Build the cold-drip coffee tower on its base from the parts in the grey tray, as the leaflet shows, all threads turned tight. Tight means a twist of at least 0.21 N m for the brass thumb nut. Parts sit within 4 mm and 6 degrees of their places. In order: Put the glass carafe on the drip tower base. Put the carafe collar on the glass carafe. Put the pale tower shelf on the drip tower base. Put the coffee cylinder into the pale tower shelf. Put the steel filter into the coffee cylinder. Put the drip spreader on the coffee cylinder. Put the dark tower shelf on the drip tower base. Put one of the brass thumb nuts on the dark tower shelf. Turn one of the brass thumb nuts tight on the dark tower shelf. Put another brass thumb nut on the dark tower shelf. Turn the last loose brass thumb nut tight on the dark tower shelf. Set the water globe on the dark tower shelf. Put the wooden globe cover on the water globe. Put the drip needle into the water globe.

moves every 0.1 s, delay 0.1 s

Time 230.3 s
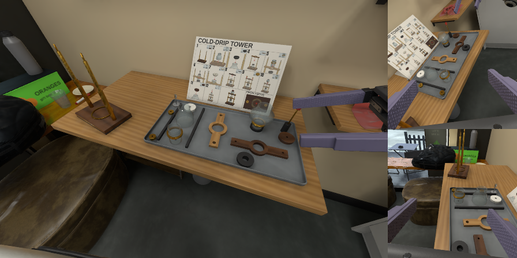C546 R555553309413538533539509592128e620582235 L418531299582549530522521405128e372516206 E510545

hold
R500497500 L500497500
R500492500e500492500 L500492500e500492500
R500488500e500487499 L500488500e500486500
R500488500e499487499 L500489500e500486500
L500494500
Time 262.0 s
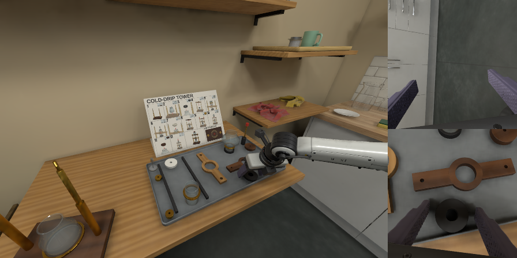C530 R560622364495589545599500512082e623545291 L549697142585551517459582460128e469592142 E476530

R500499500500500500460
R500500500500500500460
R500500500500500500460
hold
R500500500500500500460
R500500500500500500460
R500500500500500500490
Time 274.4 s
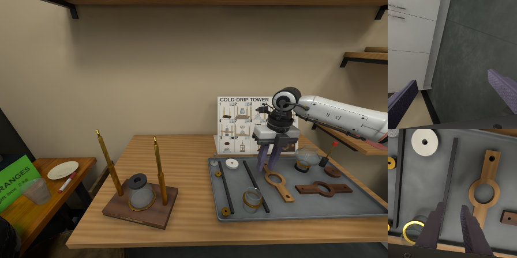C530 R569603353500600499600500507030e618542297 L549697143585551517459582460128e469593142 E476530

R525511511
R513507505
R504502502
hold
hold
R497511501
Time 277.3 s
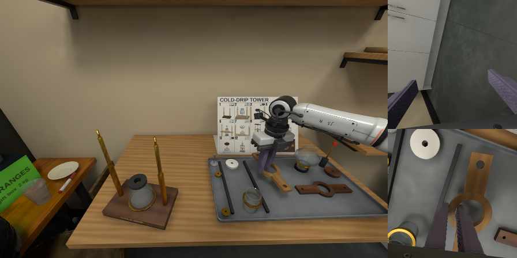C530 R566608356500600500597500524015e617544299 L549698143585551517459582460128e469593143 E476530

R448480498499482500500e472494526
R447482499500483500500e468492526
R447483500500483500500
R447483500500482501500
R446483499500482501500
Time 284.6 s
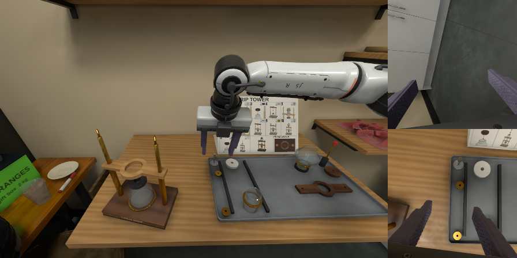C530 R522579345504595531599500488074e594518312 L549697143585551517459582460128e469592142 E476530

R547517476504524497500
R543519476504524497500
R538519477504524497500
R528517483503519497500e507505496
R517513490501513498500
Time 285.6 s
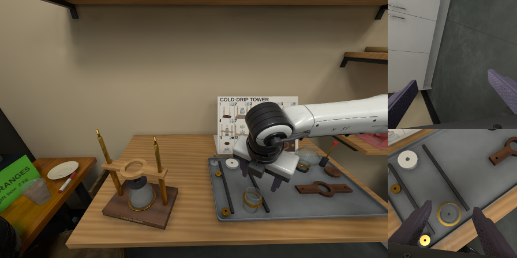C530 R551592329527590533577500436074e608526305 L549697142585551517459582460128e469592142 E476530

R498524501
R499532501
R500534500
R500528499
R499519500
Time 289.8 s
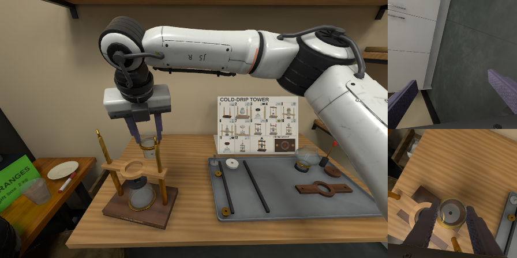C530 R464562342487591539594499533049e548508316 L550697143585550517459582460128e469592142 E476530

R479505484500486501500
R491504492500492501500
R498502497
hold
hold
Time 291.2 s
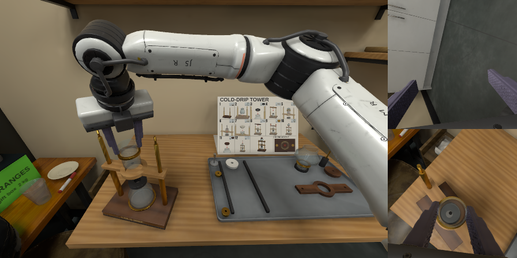C530 R454565334478591536585500553049e544509316 L549697143585551517459582460128e469592142 E476530

R501514500
R500519499
R500523500
R500520500
R500513500
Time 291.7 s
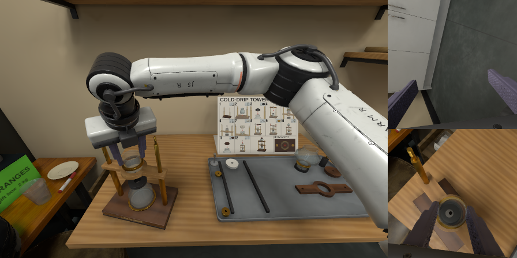C530 R455575334478591536585500553049e544513318 L550697142585551517459582459128e469592142 E476530

R500506499
hold
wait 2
R500501500500500500515
hold
hold
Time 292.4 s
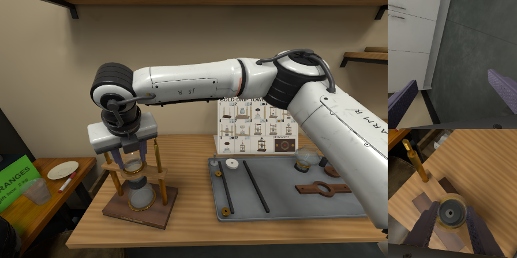C530 R455577334478591536585500553049e544515319 L549697142585551517459582460128e469592142 E476530

hold
hold
hold
R502487497
R505476495
R508475500498500499500
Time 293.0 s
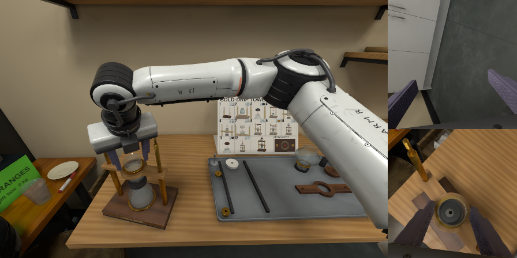C530 R455576334478591536585500553064e545514319 L550697142585550517459582459128e469592142 E476530

R512482510497500498500
R520492524495500497500
R529501534494499496500
R536508538493499496500
R538512536493499496473
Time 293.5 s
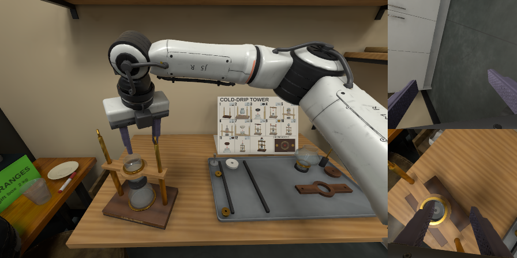C530 R462568340481593531585500553064e551514320 L550697143585550517459582460128e469592142 E476530

R540516532494500496500
R541518530494500495500
R543519528494499495500
R543519526494499496500e521509501
R544519525495500496500
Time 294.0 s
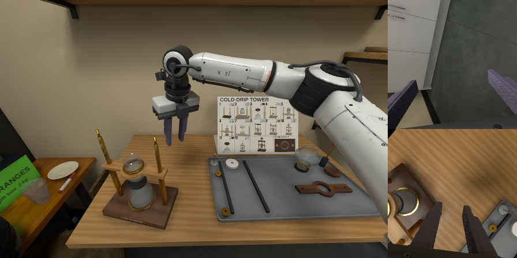C530 R484575358488598518584500554037e564521322 L549697143585551517459582460128e469592142 E476530

R544519525495500496500
R544520525495500496500
R544518525495499496500
R544517525495499496500
R541517525495500497500
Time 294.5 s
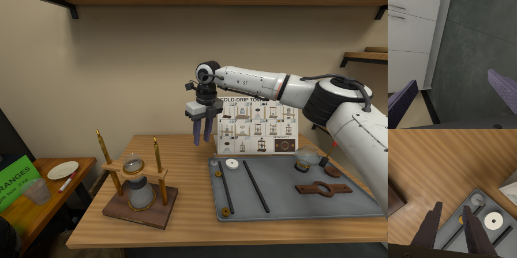C530 R510587373495600506583500556037e572527323 L549697142585551517459582459128e469593142 E476530

R532516521496500497500
R522513515497500497500
R510508507
hold
R500500500
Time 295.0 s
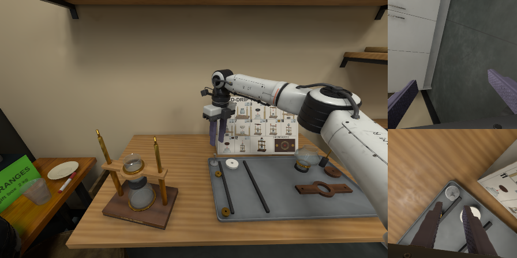C530 R525595383500600499583501556037e571532324 L550697142585550517459582459128e469593142 E476530

hold
R500502500
R498511501
R497522502501500500500
R498530502
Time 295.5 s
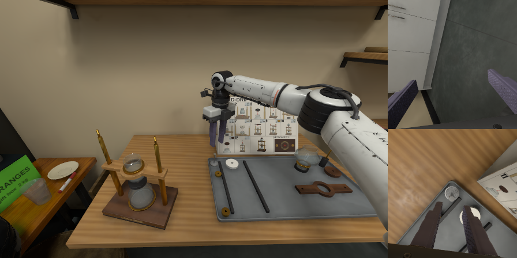C530 R525597383500600500583500556037e571533324 L549697143585551517459582460128e469593142 E476530

R500533501
R500527500
R500519500
R499509500
R500503500
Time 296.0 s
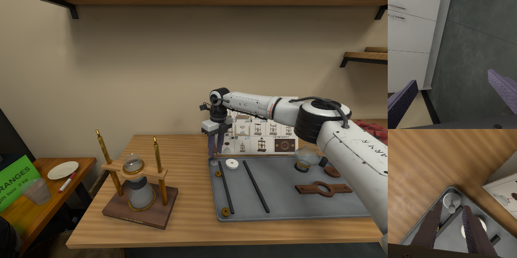C530 R525611383500600500583500556037e571539324 L549697142585551517459582460128e469593142 E476530

hold
R500500500500500500463
hold
hold
hold
hold
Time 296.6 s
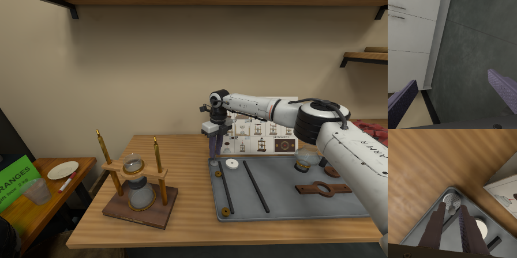C530 R525612384500600500583500556025e571539324 L549697142585551517459582460128e469593142 E476530

hold
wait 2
R500487500
R499475499
R493471493500501500500
R486473486
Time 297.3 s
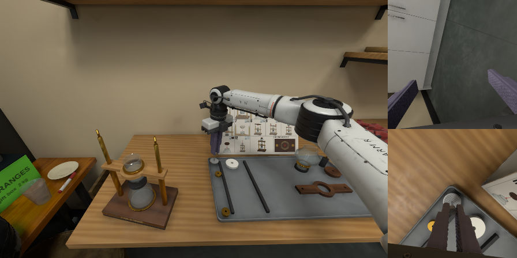C530 R525607383500600501583500556011e571537324 L549697142585551517459582459128e469593142 E476530

R478471479499502500500e497483498
R473468473499503500500
R472466471500503500500
R472465472500503500500
R472465473499503500500
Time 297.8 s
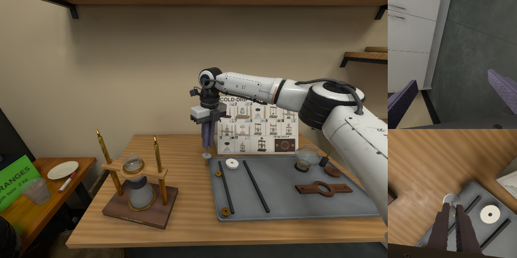C530 R513590372500600501585499552011e570528323 L550697143585550517459582460128e469592142 E476530

R471465473499503500500
R470465474499503500500
R470467474500502500500
R467469474500502500500
R465471475500503500500
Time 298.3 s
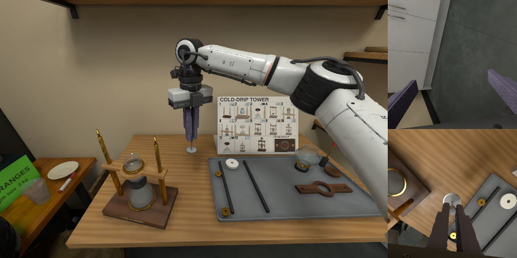C530 R497571357500600500588500548011e561518322 L549697142585551517459582460128e469592142 E476530

R462474475
R460477476500502500500
R458481476500502500500
R456485476500502500500
R454490477500502501500
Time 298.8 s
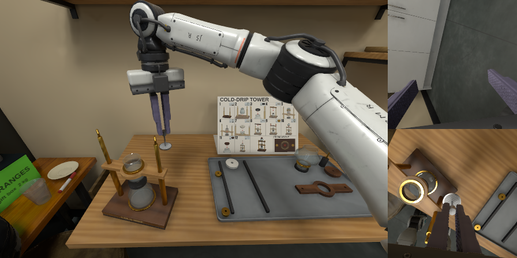C530 R478558345501600500590499544011e542511317 L549697142585551517459582460128e469592142 E476530

R456496479500502501500
R465502484
R476507489
R489506495
R497502499500501500500
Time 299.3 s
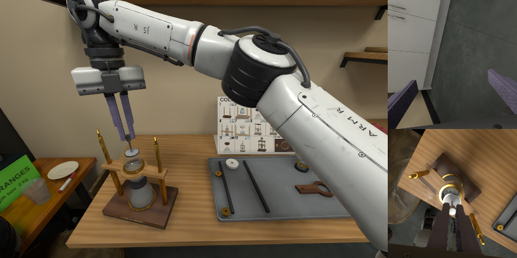C530 R455556333500600500591500541011e523510309 L550697143585550517459582460128e469592142 E476530

hold
R500500500500500500500
R500501500
R502505501
R503511501
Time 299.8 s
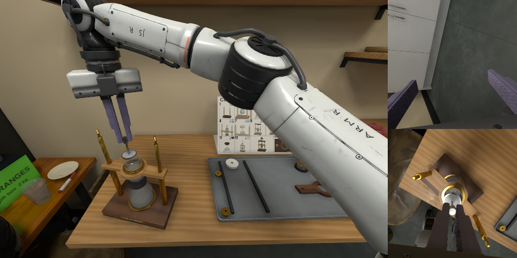C530 R455557333500600500591500541011e522511309 L549697143585550517459582460128e469592142 E476530

R502513501
R500514501e504501503
R499521500e505505505
R500528500
R500531500
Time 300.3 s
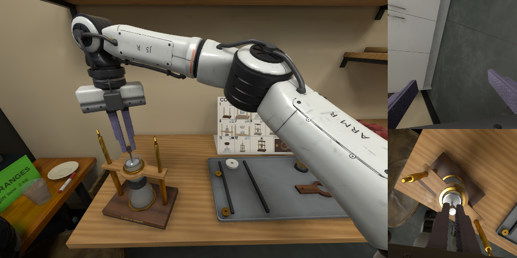C530 R455567333500600500591500541011e525513312 L549697143585550517459582460128e469592142 E476530

R500528501
R500521500
R500514500
R500507500
hold
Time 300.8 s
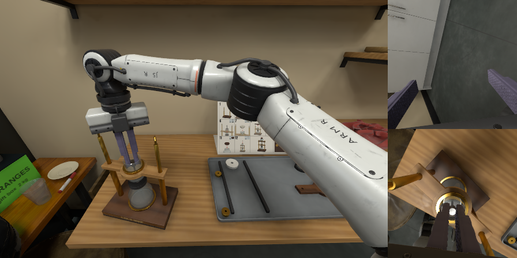C530 R455578333500600500591500541011e527519315 L549697143585551517459582460128e469592142 E476530

hold
R500501500500500499510
R500501500500500499503
hold
R500501500500500500500
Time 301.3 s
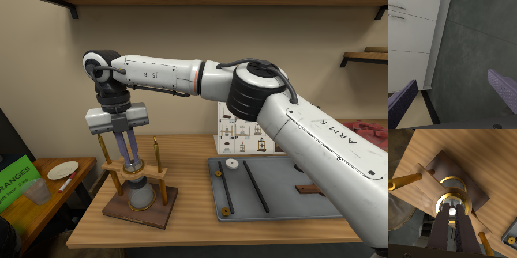C530 R455578334501600500591499541014e527519315 L549697143585551517459582460128e469593142 E476530

hold
hold
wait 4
R500494500
R500488499
R499485499
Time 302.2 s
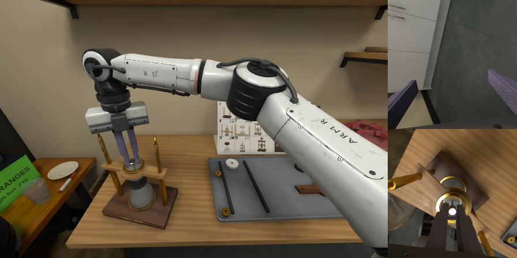C530 R455577333501600500591499541014e527519315 L550697142585550517459582459128e469592142 E476530

R500487500
R500492500
hold
hold
hold
R500506500
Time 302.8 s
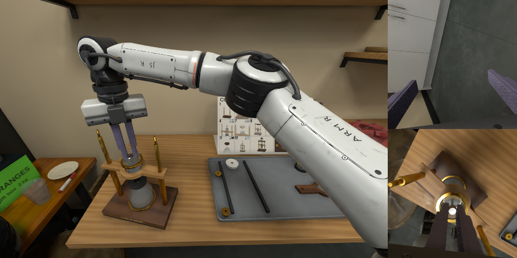C530 R455572333501600500591499541014e526516314 L549697142585551517459582459128e469592142 E476530

R500512500
R500514501
R500512501
R500507500
hold
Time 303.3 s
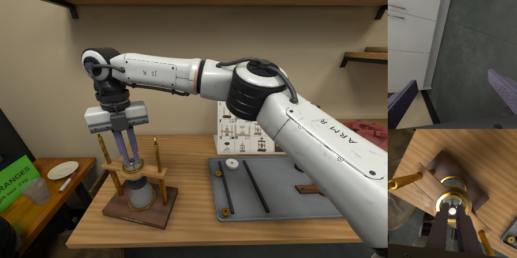C530 R455578333501600500591499541014e527519315 L549697142585551517459582459128e469592142 E476530

hold
R500500500500500500493
R500500500500500500493
R500500500500500500493
hold
R500500500500500500488
hold
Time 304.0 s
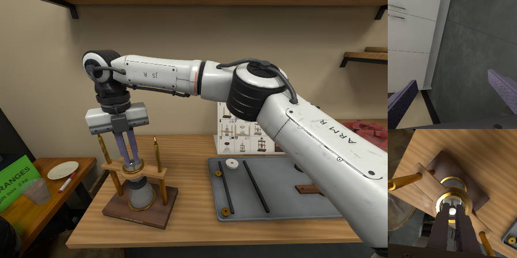C530 R455578333500600500591500541011e527519315 L549697143585551517459582460128e469592142 E476530

hold
hold
hold
hold
R500500500500500500510
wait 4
R500500500500500500497
hold
hold
hold
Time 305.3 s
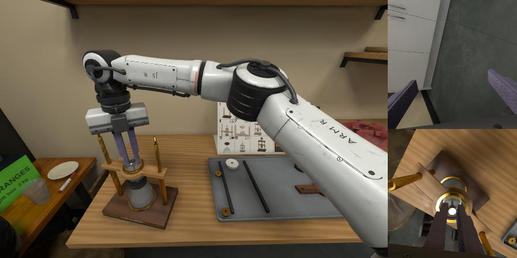C530 R455578333500600500591500541016e527519315 L549697142585551517459582460128e469592142 E476530

hold
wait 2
R500494500
R500488500
R500486500
R500488499
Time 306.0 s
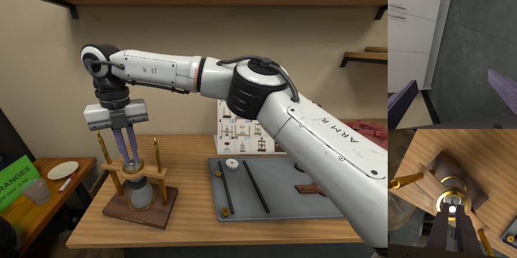C530 R455575333500600500591500541013e527518315 L549697143585551517459582460128e469592142 E476530

R500493500
R500497500
hold
hold
R504494502
R509489505
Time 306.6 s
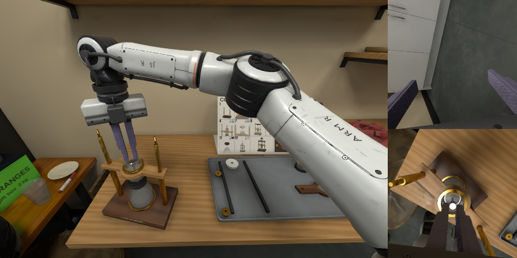C530 R455572333500600500591500541013e527516314 L549697143585551517459582460128e469592142 E476530

R521493511
R534501517500501500540
R542507522502504501540
R544510524504506502540
R544512525506507502540
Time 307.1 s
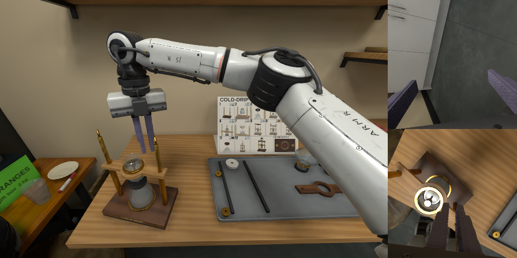C530 R469571340499600502592500538013e540515318 L549697142585551517459582459128e469592142 E476530

R544513524506509502540
R544515524507510502540
R543517524508511502500
R543518524509512501500e541506497
R543519524509512501500e538506495
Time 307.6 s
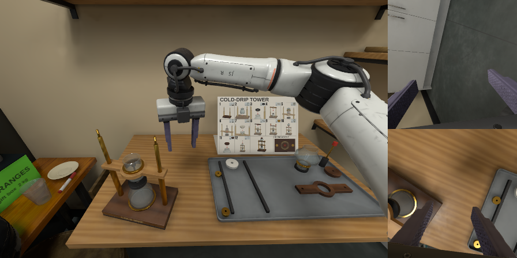C530 R493578354496599515598500522070e567519321 L549697142585551517459582459128e469592142 E476530

R543519524510513501500e537507493
R543520524512515501500
R543520524513516500500
R543521524513516499500
R544521523513516498500
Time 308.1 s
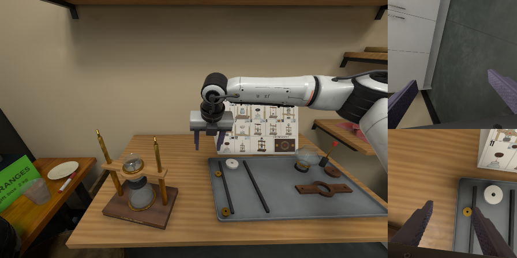C530 R516589367501593536600500495070e586524318 L549697143585551517459582460128e469593142 E476530

R545521522513517497500
R545520522513517496500
R543519520512516496500e508507497
R533516515510513496500e504506499
R521513510507509497500e499508502
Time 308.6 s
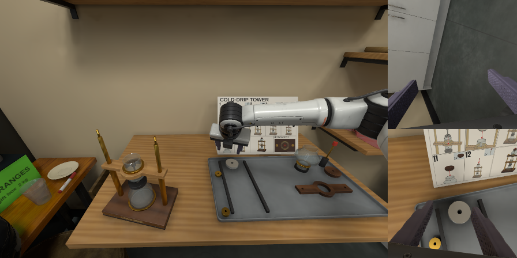C530 R541601379520582554594500465070e595530315 L549697142585551517459582459128e469592142 E476530

R511508505504505498500e498504502
hold
hold
R499500499
R499502499
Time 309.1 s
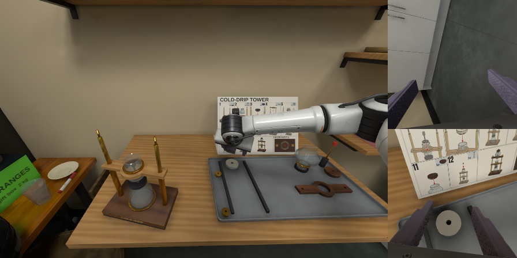C530 R547604382527577557590500457070e595532315 L549697142585551517459582460128e469593142 E476530

R499511500
R498522500499500500500
R499531500
R500534500
R500528499
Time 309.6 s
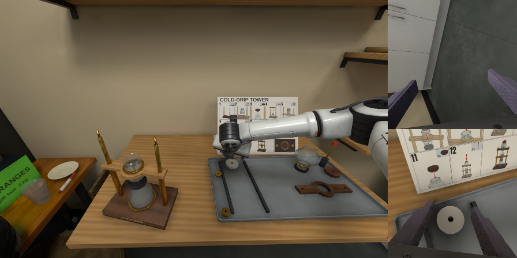C530 R546613382527578557590500457070e593535317 L550697143585550517459582460128e469593142 E476530

R500519499
R500510500
R500503500
hold
R500499500500500500460
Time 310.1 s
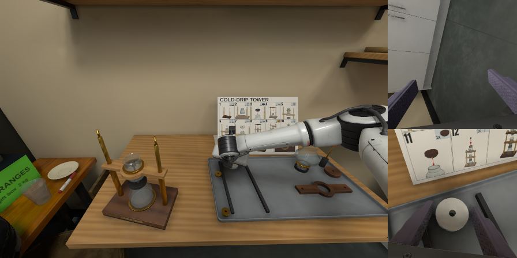C530 R546622381527578557590500457070e591539318 L549697142585551517459582459128e469593142 E476530

R500500500500500500460
R500500500500500500460
hold
hold
R500500500500500500460
R500500500500500500490
R500500500500500500490
R500500500500500500490
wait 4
R500487500
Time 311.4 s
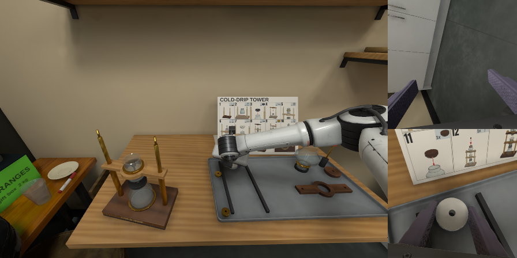C530 R546622382527578557590500457056e591539318 L549697142585551517459582460128e469593142 E476530

R498474499e504488497
R491469495e498483499
R482471490
R472469486
R465466483
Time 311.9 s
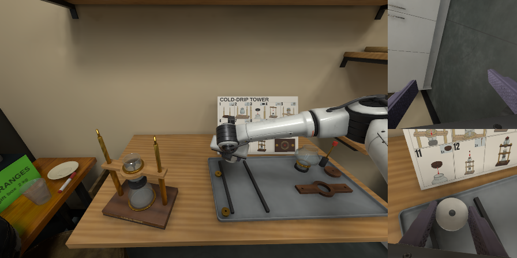C530 R543611380527578557590500457056e591533318 L549697143585551517459582460128e469592142 E476530

R461465483500499500500
R460465484500498500500
R459466485500496500500
R459466486500493500500e473480502
R458466487500491500500
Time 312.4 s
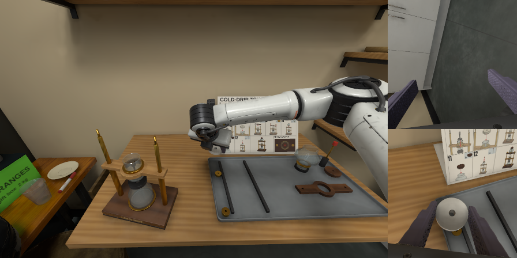C530 R523593371526578557591500459056e577525321 L549697142585550517459582460128e469592142 E476530

R457466487500489500500
R456467487500488500500
R456468486500487500500
R455470484500486500500
R454472483500484501500e479484494
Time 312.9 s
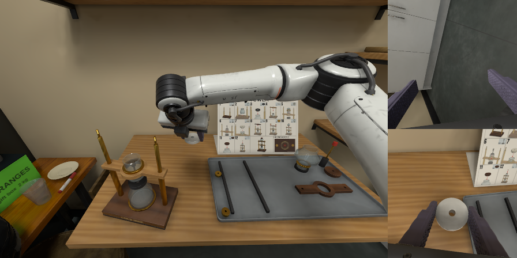C530 R497573363513578562598499480056e564516320 L549697143585550517459582460128e469593142 E476530

R453475480500483501500
R453479476500483501500
R453485472500482500500
R453491470500482500500
R455500467500482501500
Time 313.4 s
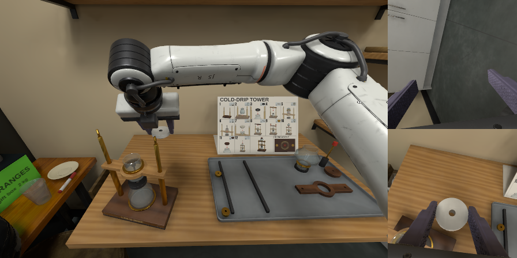C530 R472560351493578563599500511056e551509317 L550697143585550517459582460128e469592142 E476530

R460509466500483501500
R472516475500486500500
R484519485500490500500
R494513493
hold
